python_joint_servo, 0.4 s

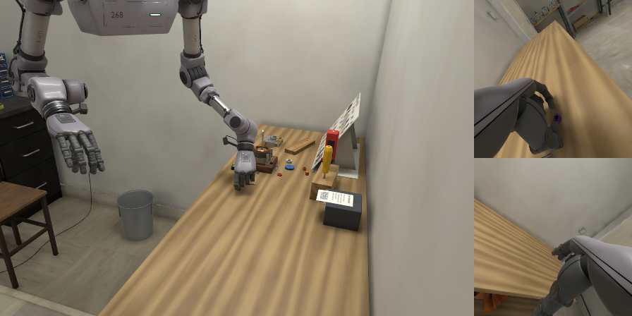R joints -40 8 138 0 -40 0, 322 -291 287, 35 -8 -93, 93 13 34, 96, tips 15 -12 123, 26 105 124, 5 106 125, -16 106 122, -40 102 103. L joints -23 13 93 48 -47 -64, 262 269 12, 0 0 -100, -71 71 0, 13, tips 16 -27 108, 23 -66 109, 5 -43 74, -11 -40 66, -27 -38 59. Torso joints 698. Base. Camera 1108 -530 658, -67 62 -41, 67 74 3
right.servo_j([-0.698, 0.147, 2.401, -0.001, -0.706, -0.004])
right.gripper.move(0.096)
right.move_thumb(0.015, -0.012, 0.123)
right.move_index(0.026, 0.105, 0.124)
right.move_middle(0.005, 0.106, 0.125)
right.move_ring(-0.016, 0.106, 0.122)
right.move_little(-0.040, 0.102, 0.103)
left.servo_j([-0.409, 0.222, 1.615, 0.834, -0.817, -1.116])
left.gripper.move(0.013)
left.move_thumb(0.016, -0.027, 0.108)
left.move_index(0.023, -0.066, 0.109)
left.move_middle(0.005, -0.043, 0.074)
left.move_ring(-0.011, -0.040, 0.066)
left.move_little(-0.027, -0.038, 0.059)
torso.move(0.698)
base.move(0.000, 0.000, 0.000)

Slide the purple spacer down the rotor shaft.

left.servo_j([-0.387, 0.214, 1.560, 0.852, -0.797, -1.154])
left.move_thumb(0.015, -0.026, 0.108)
left.move_index(0.023, -0.067, 0.109)
left.move_ring(-0.011, -0.040, 0.065)
left.move_little(-0.028, -0.037, 0.059)
